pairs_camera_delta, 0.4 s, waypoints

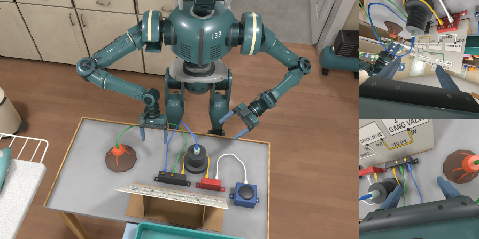R -111 88 1455, 3 87 50, -98 -8 18, 90. L 210 42 1409, -81 59 0, 50 69 -51, 90. Base. Camera 1393, -1 -59 -80

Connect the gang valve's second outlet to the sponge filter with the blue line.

done
